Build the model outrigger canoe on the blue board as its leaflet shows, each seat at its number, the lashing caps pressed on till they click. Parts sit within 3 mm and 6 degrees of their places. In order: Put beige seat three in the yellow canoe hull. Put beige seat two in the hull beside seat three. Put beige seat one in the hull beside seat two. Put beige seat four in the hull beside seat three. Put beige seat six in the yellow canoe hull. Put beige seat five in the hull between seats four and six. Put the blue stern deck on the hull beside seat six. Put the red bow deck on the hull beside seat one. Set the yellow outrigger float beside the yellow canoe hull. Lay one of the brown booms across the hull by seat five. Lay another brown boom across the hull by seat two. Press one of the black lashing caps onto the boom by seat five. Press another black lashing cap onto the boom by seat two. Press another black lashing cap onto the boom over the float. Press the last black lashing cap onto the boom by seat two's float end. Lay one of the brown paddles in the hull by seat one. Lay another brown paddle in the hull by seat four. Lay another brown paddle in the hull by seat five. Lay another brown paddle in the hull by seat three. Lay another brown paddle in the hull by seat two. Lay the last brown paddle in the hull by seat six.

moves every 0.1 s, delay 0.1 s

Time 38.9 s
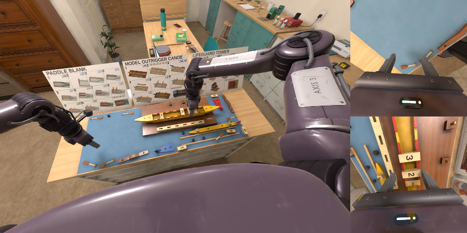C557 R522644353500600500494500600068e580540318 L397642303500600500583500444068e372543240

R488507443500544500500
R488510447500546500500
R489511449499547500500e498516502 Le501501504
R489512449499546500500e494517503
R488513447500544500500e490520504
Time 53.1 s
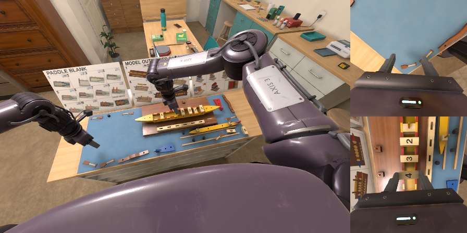C557 R502643354526596506522500402051e543542322 L398642303500600500583500444068e373542240

hold
hold
hold
hold
hold
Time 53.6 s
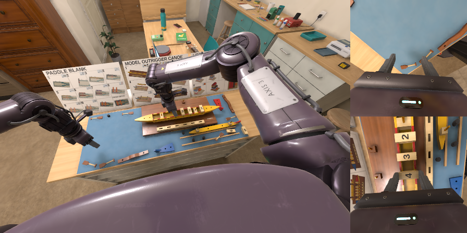C557 R501646353526597505519500402051e542543321 L398642303500600500583500444068e372542240

R502500500
hold
R502500500
hold
hold
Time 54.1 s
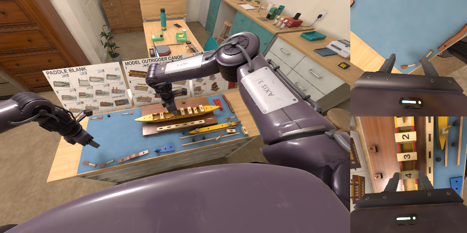C557 R501646354526597505519500402051e542543321 L398642303500600500583500444068e372542240

hold
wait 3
R502501499
R502502499
R502503499
R501503499
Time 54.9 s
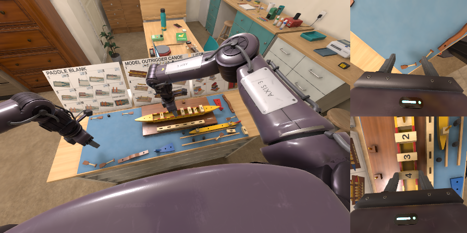C557 R501647354526597505519500402051e542543321 L398642303500600500583500444068e372542240

R501504499
R501504499
R501504499
R501503499
hold
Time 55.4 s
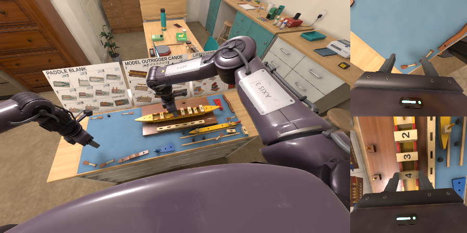C557 R501649354526597505519500402051e541545321 L398642303500600500583500444068e372542240

hold
R501500499499500501517
hold
R501500499500500500500
hold
hold
